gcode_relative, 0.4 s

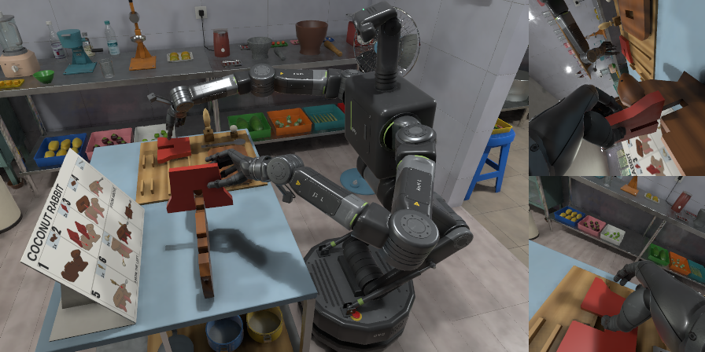R 741 -380 84, 31 1 -95, 1 -100 0, 67, tips 15 6 124, 23 88 126, 6 88 125, -10 40 66, -21 39 59. L 593 172 213, 93 -2 -37, 2 100 0, 12, tips 13 -30 124, 24 -55 125, 4 -58 125, -12 -58 122, -28 -88 110. Base. Camera 593 939 772, -15 -80 -59, -98 19 -1

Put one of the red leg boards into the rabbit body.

T1 G91 G1 X0.0 Y0.0 Z0.0 A0.0 B0.0 C0.0 S67.0
T2 G91 G1 X0.5 Y-0.5 Z-30.6 A-0.2 B0.0 C0.0 S0.3
